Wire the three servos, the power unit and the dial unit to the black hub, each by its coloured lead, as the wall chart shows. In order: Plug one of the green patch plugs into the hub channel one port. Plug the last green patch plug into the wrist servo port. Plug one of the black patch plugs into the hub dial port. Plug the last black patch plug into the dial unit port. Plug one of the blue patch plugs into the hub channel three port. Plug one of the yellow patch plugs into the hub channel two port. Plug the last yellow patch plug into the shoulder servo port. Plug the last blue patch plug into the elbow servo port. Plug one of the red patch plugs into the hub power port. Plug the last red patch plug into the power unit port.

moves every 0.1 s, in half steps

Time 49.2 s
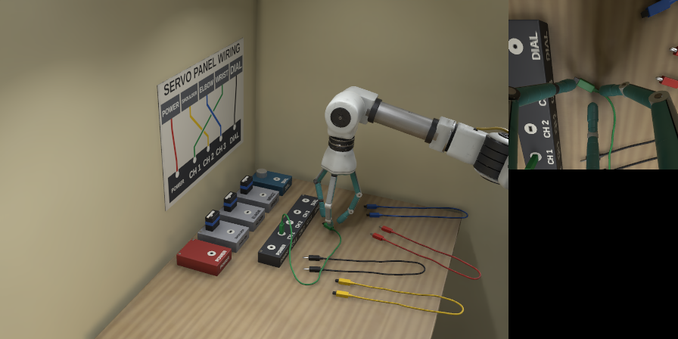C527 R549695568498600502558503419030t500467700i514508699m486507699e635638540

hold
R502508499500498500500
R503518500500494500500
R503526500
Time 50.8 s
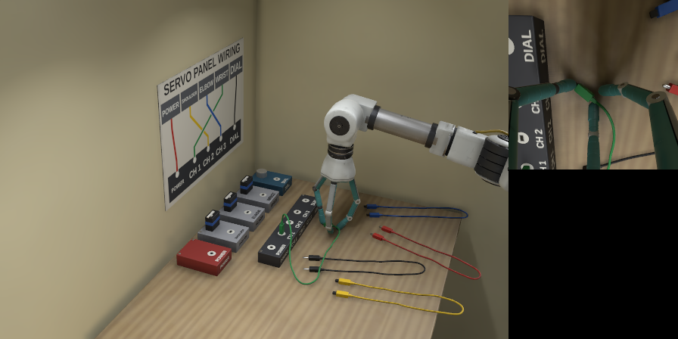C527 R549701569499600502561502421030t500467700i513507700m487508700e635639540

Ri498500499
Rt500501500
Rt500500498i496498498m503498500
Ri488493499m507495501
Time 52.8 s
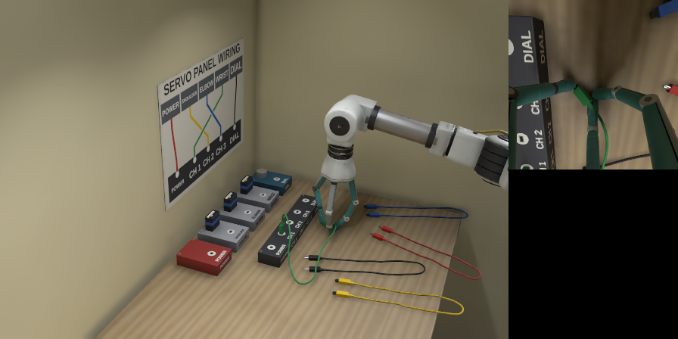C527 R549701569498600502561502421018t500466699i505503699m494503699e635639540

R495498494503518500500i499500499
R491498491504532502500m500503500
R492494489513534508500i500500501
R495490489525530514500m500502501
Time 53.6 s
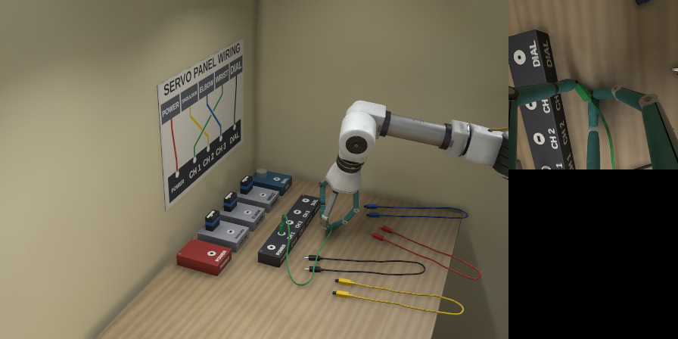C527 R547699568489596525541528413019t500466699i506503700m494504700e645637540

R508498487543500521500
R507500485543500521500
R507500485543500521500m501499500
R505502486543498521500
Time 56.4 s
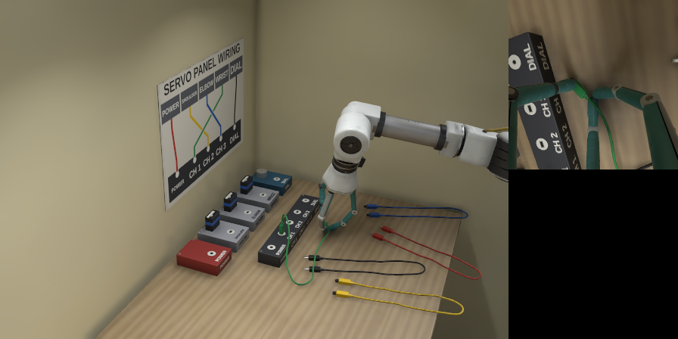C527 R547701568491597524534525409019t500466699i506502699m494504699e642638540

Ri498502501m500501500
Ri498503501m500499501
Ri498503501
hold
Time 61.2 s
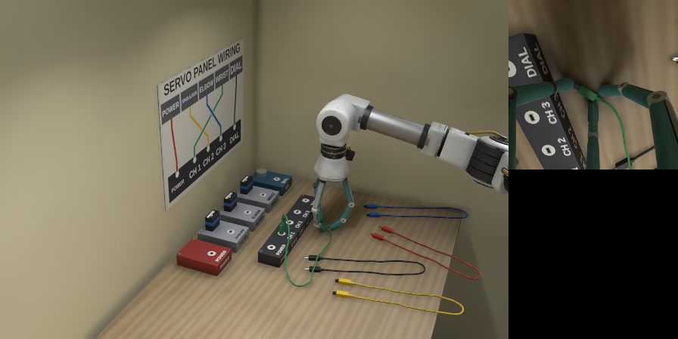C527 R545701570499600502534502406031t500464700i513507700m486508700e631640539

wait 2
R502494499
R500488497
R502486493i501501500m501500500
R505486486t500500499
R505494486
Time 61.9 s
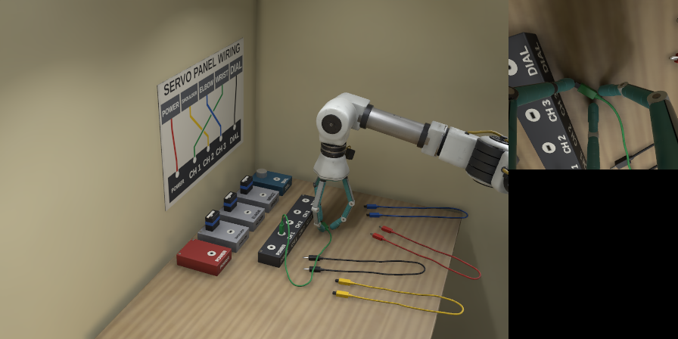C527 R545700569499600502534502406032t500464700i513507700m486508700e631640539

R503500488
R501506492
R501508494
Rt500500501
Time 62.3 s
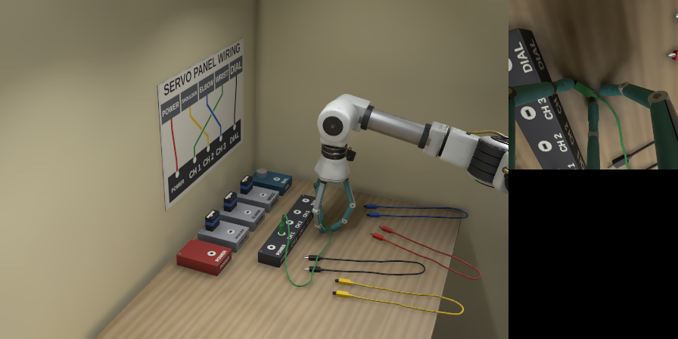C527 R546700568499600502534502406032t500464699i514508700m487508700e632640539

hold
R503500498t500502501
Rt500503500m499500500
Rt500504500
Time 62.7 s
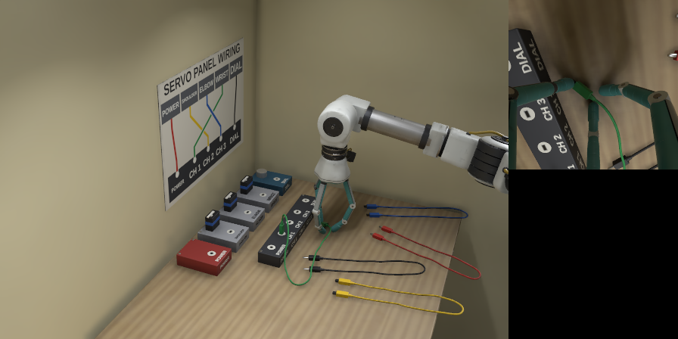C527 R546701568499600502534503406032t500464700i514508700m487508700e632640539

Rt500504499
Rm499499500
Rt500500498
Rt500497499
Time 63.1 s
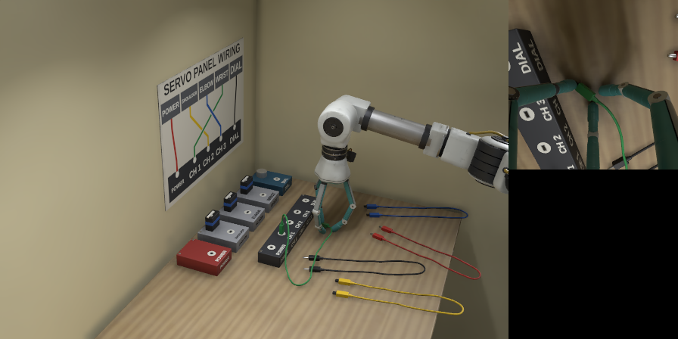C527 R546701568499600502534502406029t500467699i513507699m486507699e632640539

Rt500495500
Rt500498501i500501501m501500500
Ri500502501m501501500
Ri495498501m507497500
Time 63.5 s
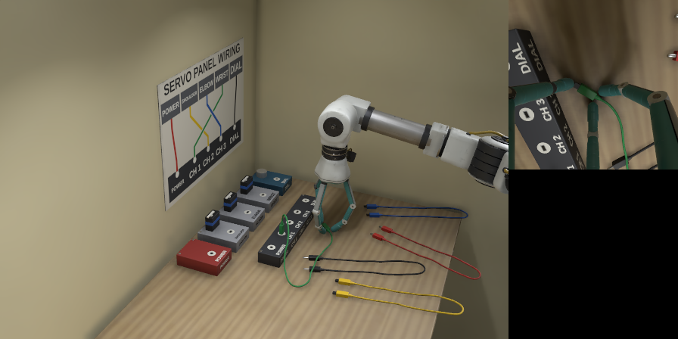C527 R546701568499600502534502406031t500464699i513507699m487508699e632640539

Ri490496501m510495500
Ri491496502m507496500
Ri490495501m505497500
Rt500502500i488493498m506496498
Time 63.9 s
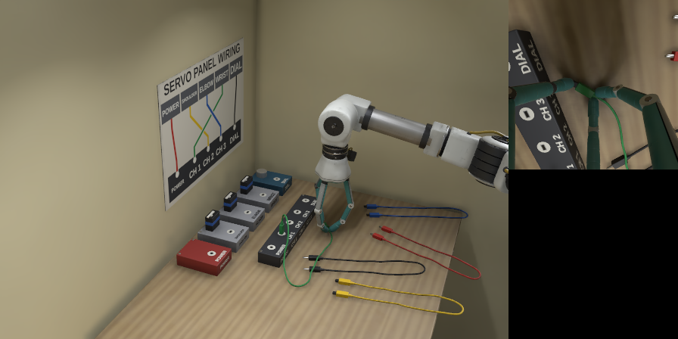C527 R546700568499600502534502406023t500463699i508505702m493504700e632640539

Rt500503501i487492495m507495497
Rt500503501i489494494m509496496
Rt500503501i494497495m511497495
Ri497500496m513498494
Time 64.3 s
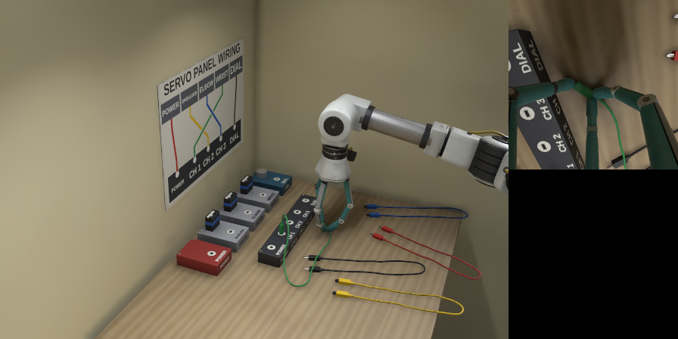C527 R546700568499600503533503406020t500465700i506503701m493502700e632640539

hold
hold
hold
R500496497497502500500
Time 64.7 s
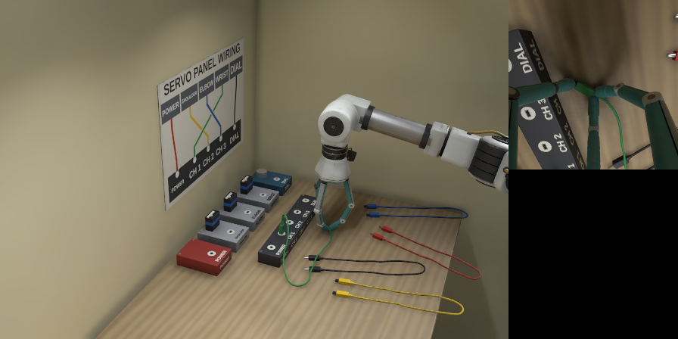C527 R546700568499600503533503406020t500465700i509503700m496503698e632640539

R502488499496504498500
hold
Rt500498499i494500500m497501503
R502492496t500496497i491500499m494501504
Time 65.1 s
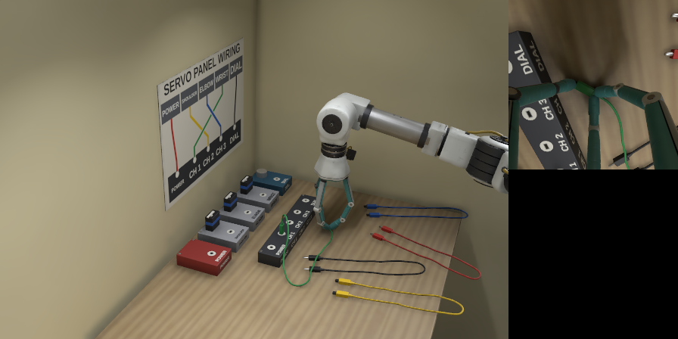C527 R546699568500600501532501405018t500466700i507503699m497503698e631640539

Rt500497498i491500499m493501504
Rt500499500i499499500m499500501
Rt500501501i503499500m503500498
Ri512504500m496504498
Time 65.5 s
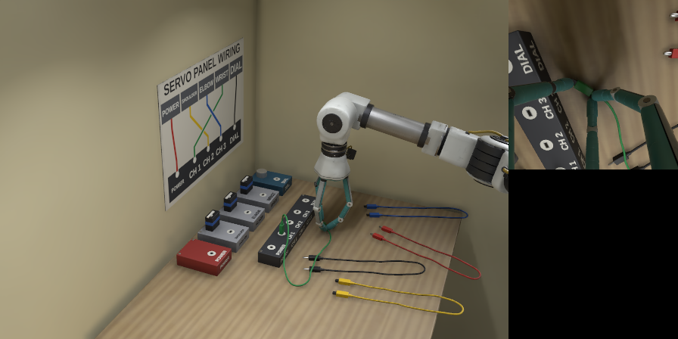C527 R546699568500600501532501405021t500463699i503503699m492503701e631640539

hold
R502496499
hold
hold
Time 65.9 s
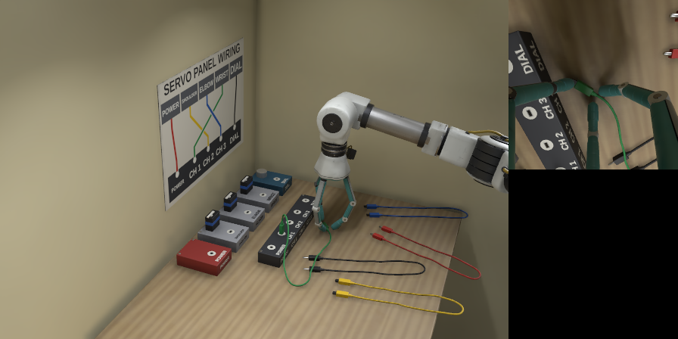C527 R546699568500600501532501405032t500464699i513508699m486507700e631640539

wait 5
R500502497500504500500
R500506497500508500500
R500510497
R502510496
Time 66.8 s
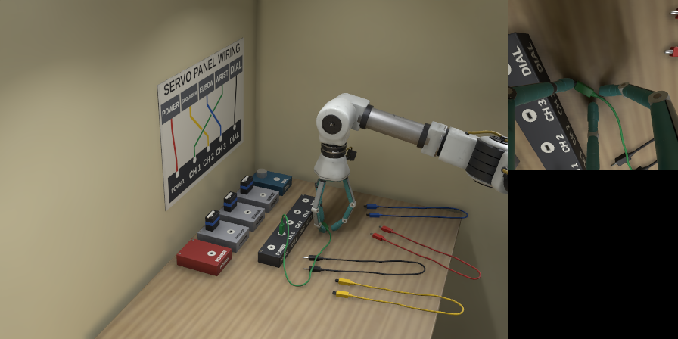C527 R546700568500600501529501404032t500464699i513508699m486507700e631640539

Rt500501501
hold
Rt500502501m500501500
Rt500503500
Rm501501499
Rt500503499
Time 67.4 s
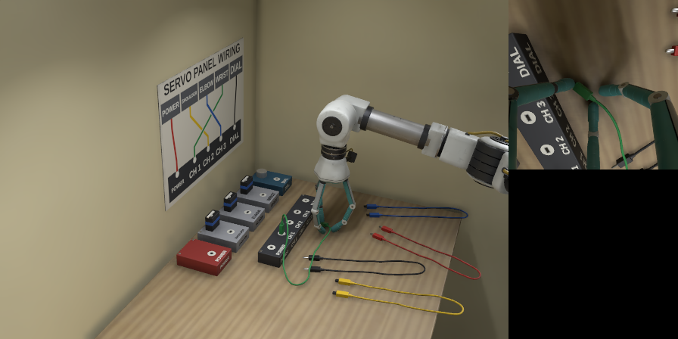C527 R546701568500600501528501404032t500464700i513508699m487508700e631640539

Ri492496500m508495500
Rt500502498
Rt500499499i490494500
Rt500497500i490494500m504497500
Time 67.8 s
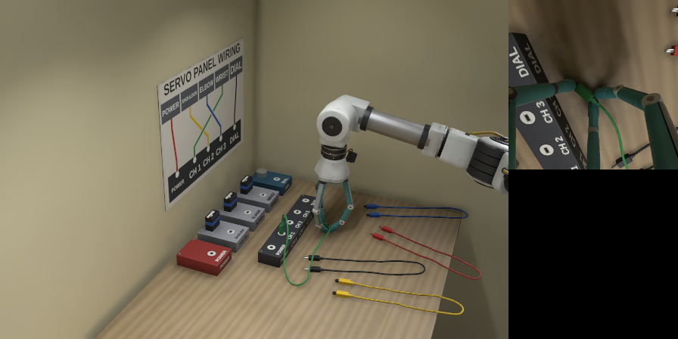C527 R546701568500600501528501404019t500466698i506504699m494504699e631640539

Rt500495502i491494500
Rt500497501i493496499
Rt500500501i497498498m502500499
Rt500502500i500501497m502501499
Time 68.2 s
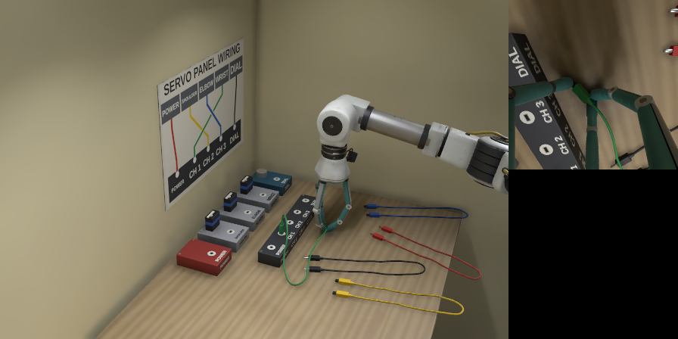C527 R546701567500600501528501404019t500462700i502501700m493502700e631640539

Rt500502500i503503497
Rt500503499i502502499m502501499
Rt500504499i501501501m503501500
Rt500504499m504501499
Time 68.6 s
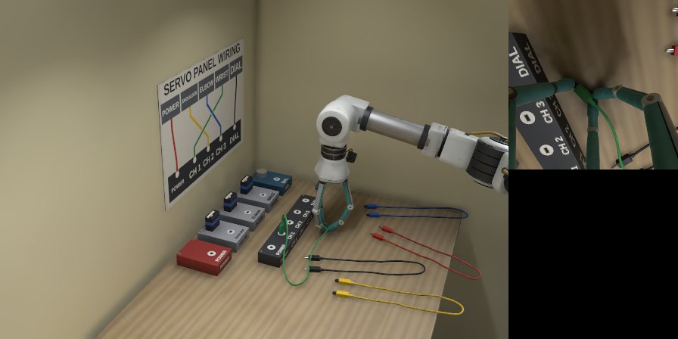C527 R546701568500600501528501404019t500465699i506503699m494503699e631640539

Rt500502500m504501500
Rt500499500
Rt500496501m501500500
R502498499503500500500t500495501m500499500
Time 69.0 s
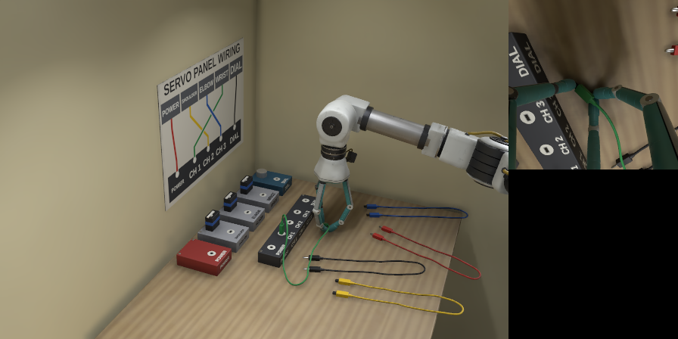C527 R546701567500600501528501404019t500465699i506503699m495504699e631640539

R502496496515500504500t500498501m499499500
R502492493529500509500t500501500
R505492489540500511500m499499500
R505492486545500514500m499499500
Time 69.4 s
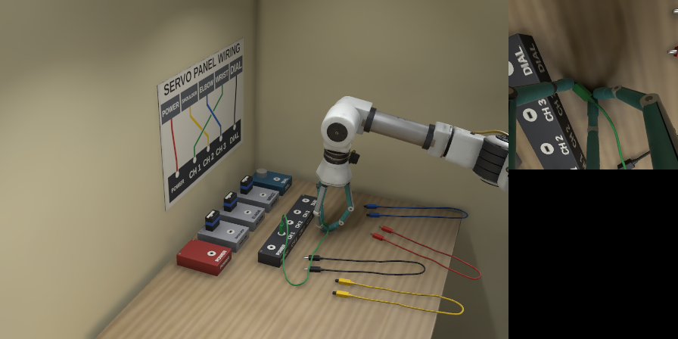C527 R546700568497599513528513405020t500464700i506503700m494503700e636639540

R504492485545500514500m501500500
R504496485545500514500
R504498485545500514500
R504500485545500514500
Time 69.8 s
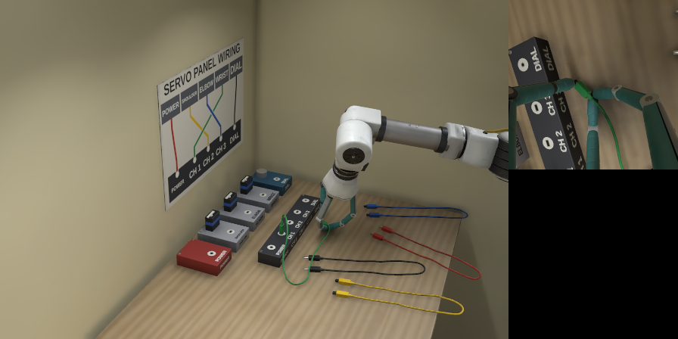C527 R546700568489592538526539412020t500464700i506503700m494503700e643638540

R505500486546500516500
R505500486548498515500
R505502486547498513500
R505504486547500513500
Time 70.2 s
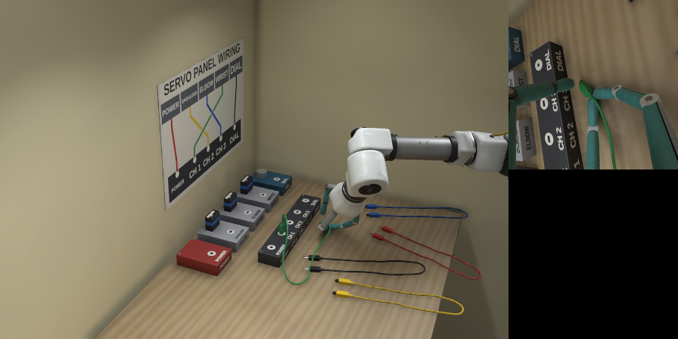C527 R546699568482578560523563425020t500464700i506503700m494503700e647637540

R503504488545500514500
R502504489545500514500
R501502492533500511500
hold
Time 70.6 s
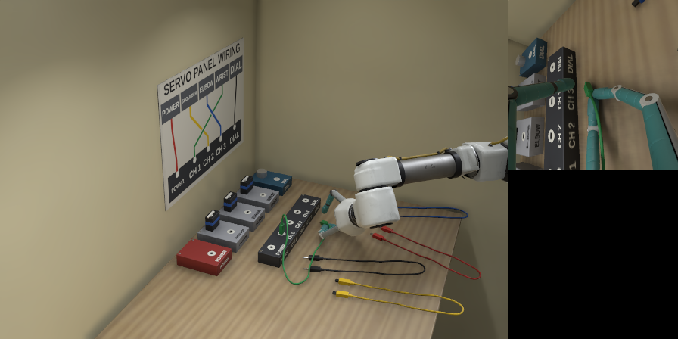C527 R546699567477560577517580443020t500464700i506503700m494503700e646640540

hold
hold
hold
Rt500509500i502501500m498501500
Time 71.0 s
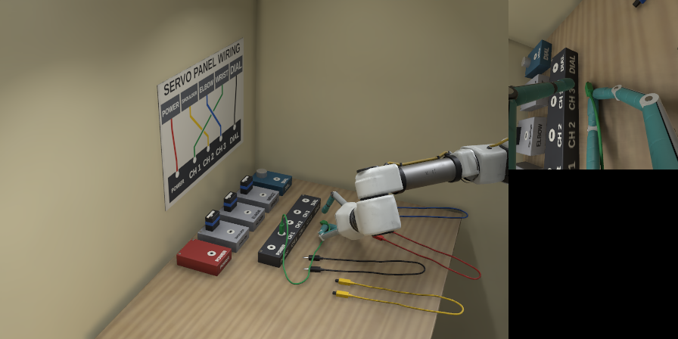C527 R546699567477557578516582445020t500464700i506503700m494503700e646640540

Rt500507501
Rt500507501
Rt500507500
Rt500509500
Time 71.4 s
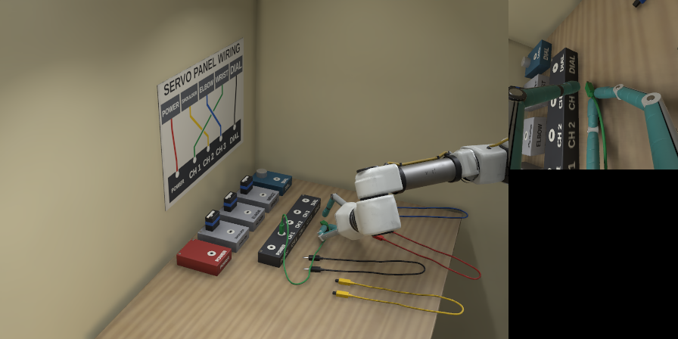C527 R546699567477558578516582445016t500474701i508504700m492504700e646640540

Rt500509500
Rt500509499
hold
hold
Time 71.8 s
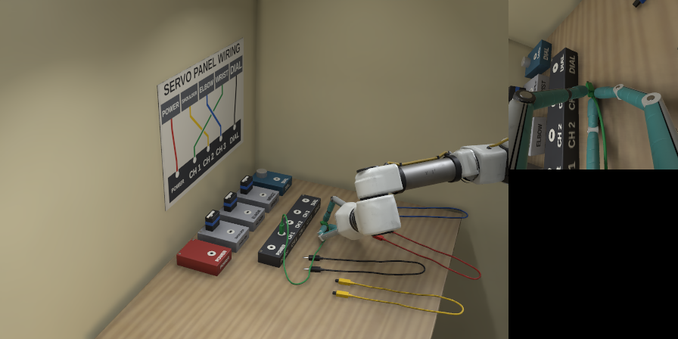C527 R546699567477558578516582445009t500485700i508504700m492504700e646640540

hold
Rt500507500i495498498m505497498
hold
Rt500508499i495498498m505498498
Rt500510498i493496497m508496497
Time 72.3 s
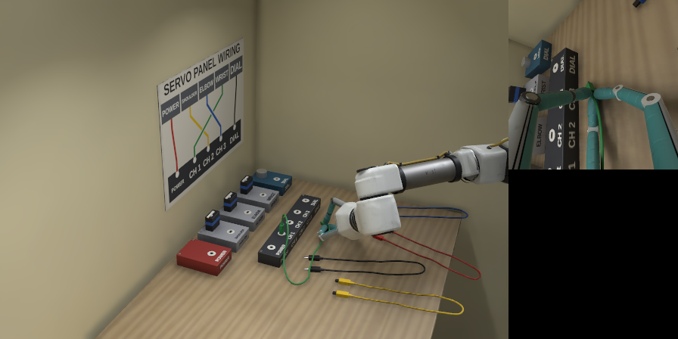C527 R546699567477558578516582445003t500491700i506504699m494504699e646640540

Rt500511497i490493496m510494495
Rt500512496i489492495m511493495
Rt500513495i490491495
Rt500513495i490490495m511492495
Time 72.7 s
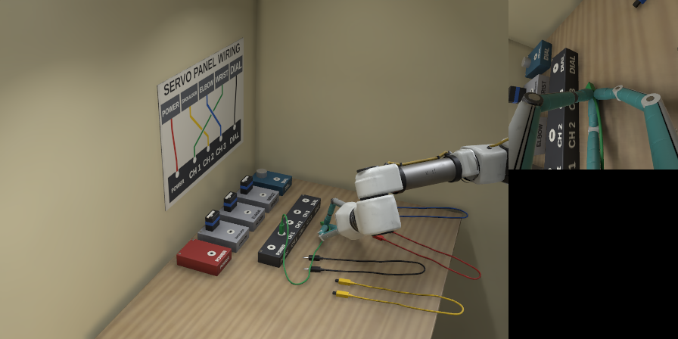C527 R546699567477557579516582445001t500494699i506504699m494504699e646640540

Rt500513495i490490495
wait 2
R502458499492496496500
R501420502486492491500
R501386504481488487500
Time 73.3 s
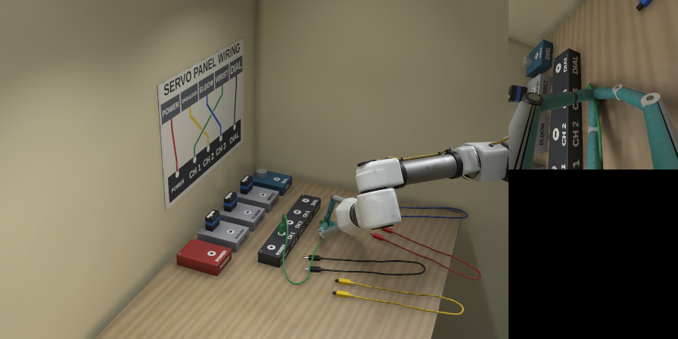C527 R546695567477560576519580443000t500495699i506503699m494504699e647638540

R501376502478486487500t500503499i494497498m505495498
R500376503478486487500t500504498i491496496m508493496
R500374503478488487500t500506497i488496495m510491495
R500376503478488487500t500508496i487496495e486476501
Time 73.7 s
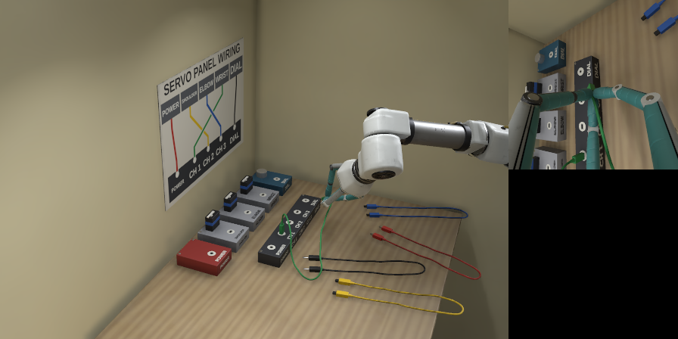C527 R546676568477571567529570435001t500493699i506503699m494503699e649634541

R500382503478488487500t500511496
R501414502483490490500t500512496i486497495m511492495
R502450499
hold
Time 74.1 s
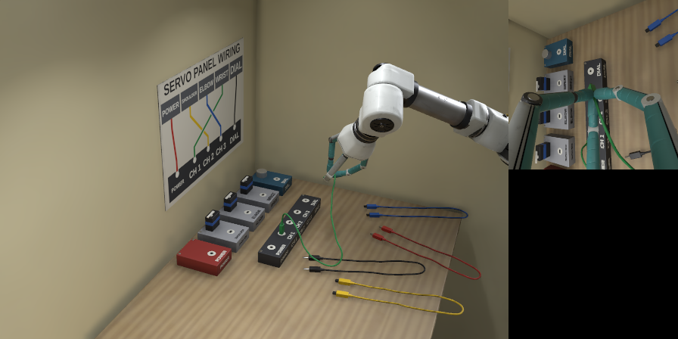C527 R546662568478579557537561430001t500495699i506504699m493504699e646631541

hold
hold
hold
hold
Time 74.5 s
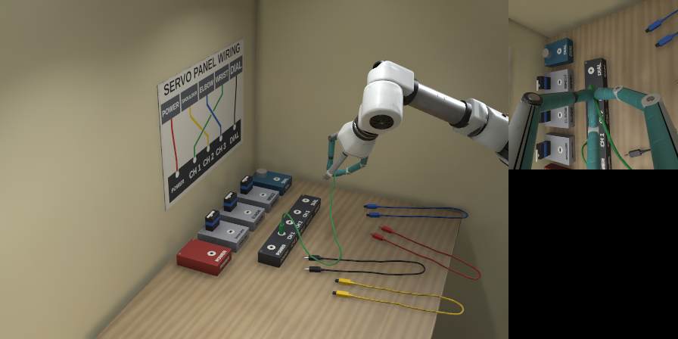C527 R546662568478579557537561430001t500495699i506505699m493504699e646631541

hold
hold
hold
B503499500
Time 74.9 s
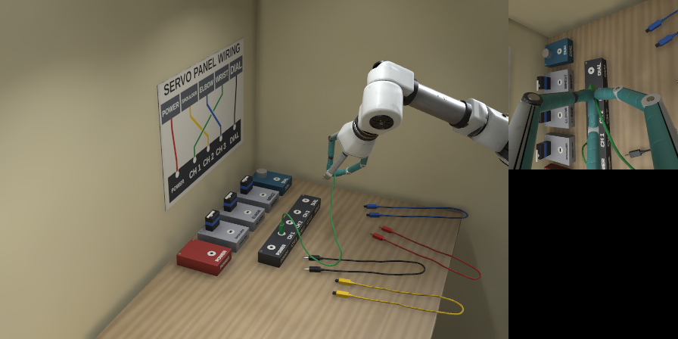C527 R546662568478579557537561430001t500495699i506505699m493504699e646631541

B512494500
B525486500
B537478501
B547473501
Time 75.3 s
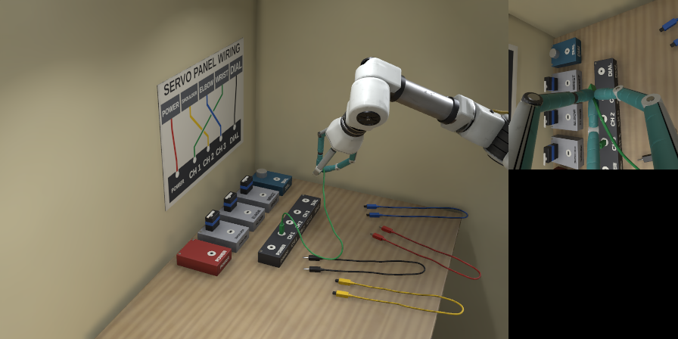C527 R538661573478579557537561430001t500495699i506505699m493505699e638631547

B552471500
B552471500
B548474500
B540479500
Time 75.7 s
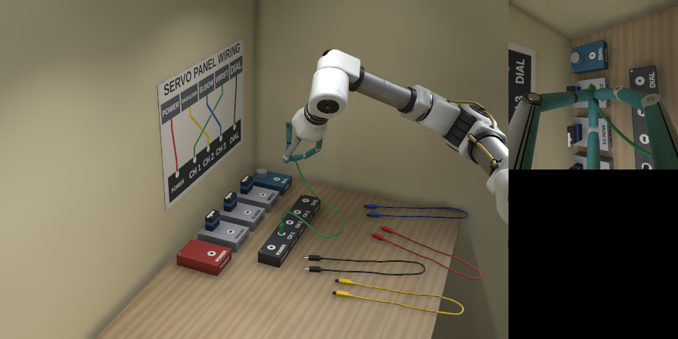C527 R520662591478579557537561430001t500495699i506505699m493505699e621631564

B528485500
B514493500
hold
hold
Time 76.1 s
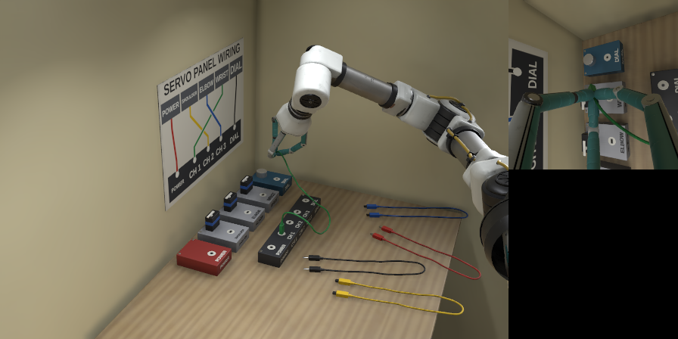C527 R514662597478579557537561430001t500495699i506505699m493505699e614631569

hold
hold
hold
hold
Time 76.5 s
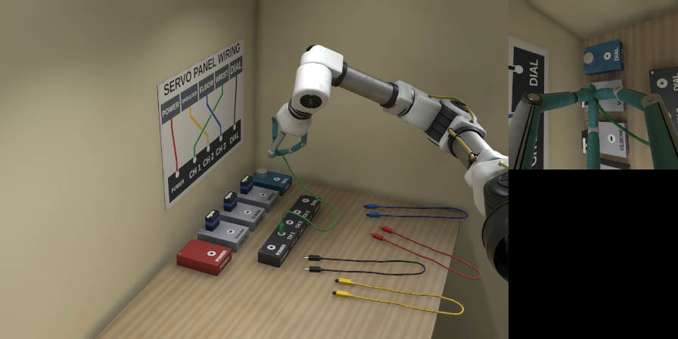C527 R514661596478579557537561430001t500495699i506505699m493505699e614631569

hold
hold
hold
hold
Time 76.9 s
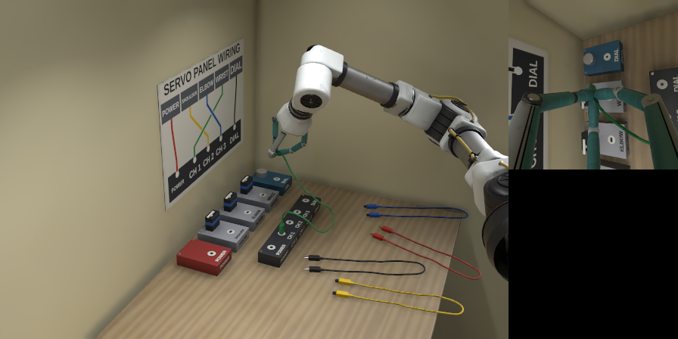C527 R514662596478579557537561430001t500495699i506505699m493505699e614631569

hold
hold
R495496504488494494500
R487494509477486485500
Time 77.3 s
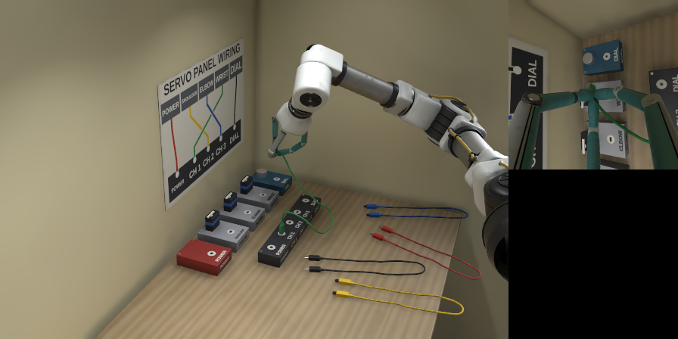C527 R514662596478581555539559429001t500495699i506505699m493505699e614631569

R481494514465480479500
R479494515462478476500
R479496515461478477500
R478498514463478477500
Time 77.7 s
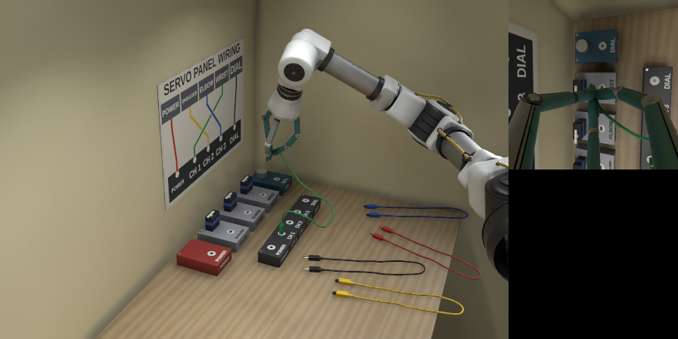C527 R510662598484593534554537424001t500495699i506505699m493505699e605631569

R476504515463478477500
R476512515463478477500
R479530515463478477500
R481548514465480479500
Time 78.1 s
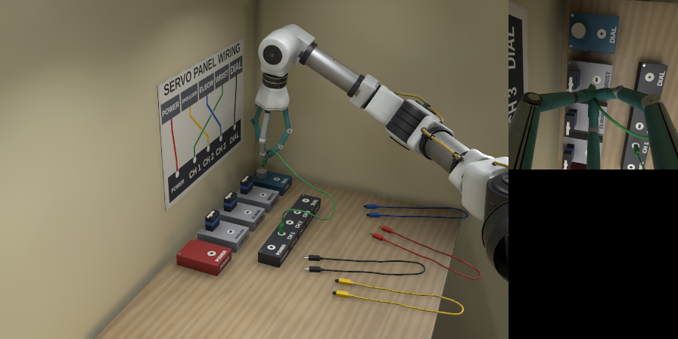C527 R507666600494599512567513426001t500495699i506505699m493505699e591630566

R484564509473484483500
R489572505482488489500
R494574502489492491500
R498570501491494494500
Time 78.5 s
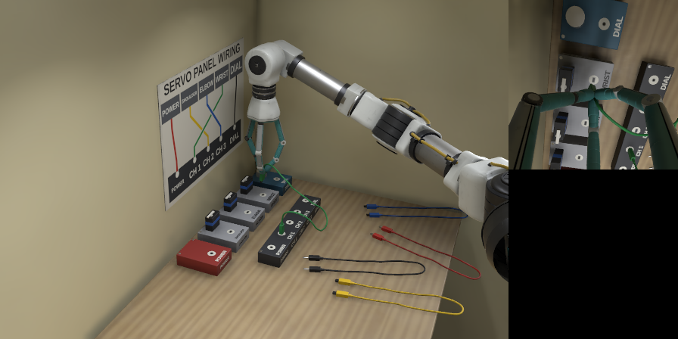C527 R506678600501600500572499431001t500495699i506505699m493505699e583632564

R500550500
hold
hold
hold
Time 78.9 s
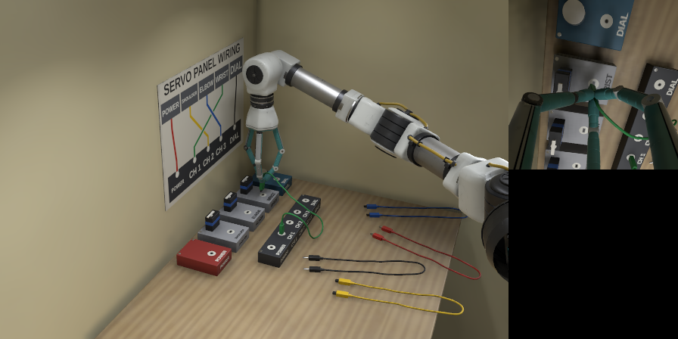C527 R505683600502600498573497431001t500495699i506505699m493505699e582634563

hold
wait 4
R505498496500484500500
R508502497500466500500
R510504497500452500500
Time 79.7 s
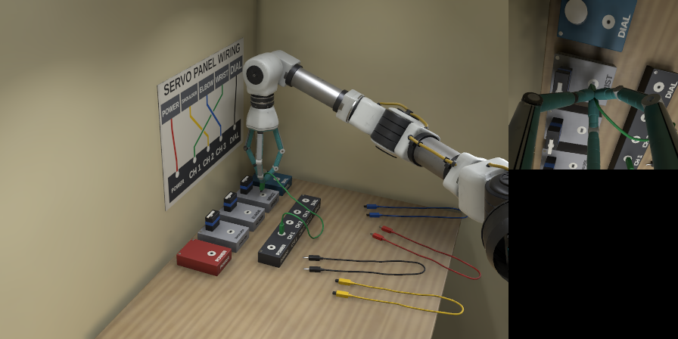C527 R506683600502600498577497436001t500495699i506505699m493505699e583634564

R510504497500450500500
R508502497500464500500
hold
hold
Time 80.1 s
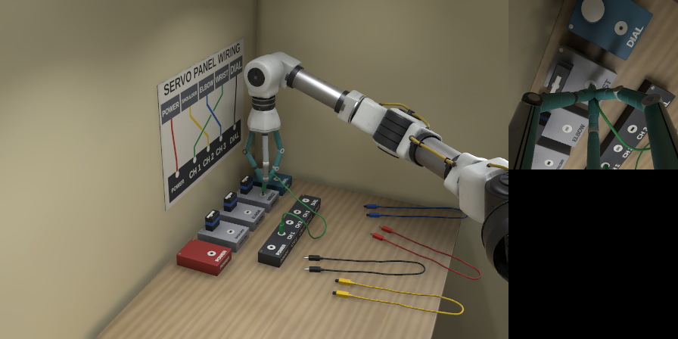C527 R507684600503600498589497455001t500495699i506505699m493505699e584634564

hold
hold
R503496498500508500500
R502498496500516500500
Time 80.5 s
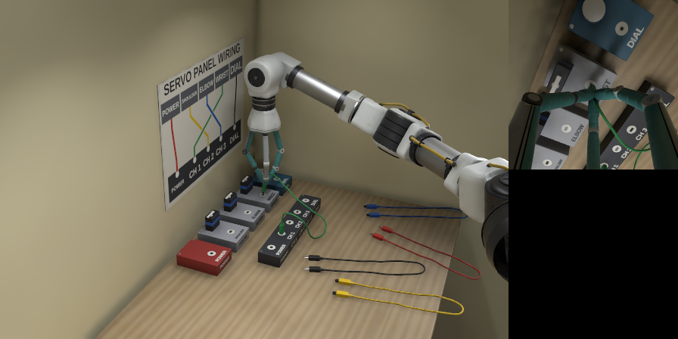C527 R507684600503600498589497455001t500495699i506505699m493504699e584634564

hold
R500498497500510500500
hold
hold
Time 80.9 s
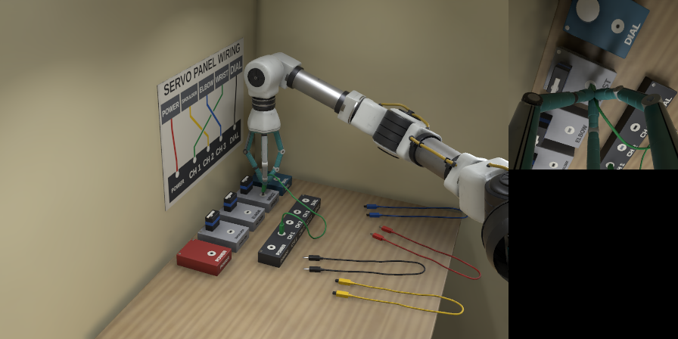C527 R507684600503600498586496449001t500495699i506505699m493504699e584634564

hold
R502500493
R502504493
R498506494
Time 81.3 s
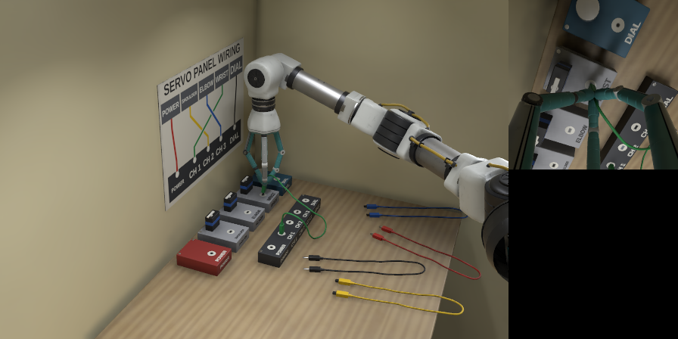C527 R507685600503600498586496449001t500495699i506505699m493505699e584634564

R494506499
R493510500
R496514501t500501500i497496499m505496498
R497520500t500502500m509493496
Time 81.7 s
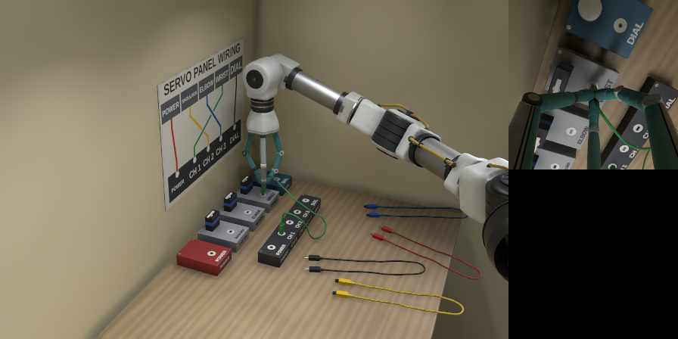C527 R506686600503600498586496449002t500494699i506505699m493505699e583635564

R499524498i498497499m510491495
R499524498t500505498i497498499
Rt500508497
Rt500510496
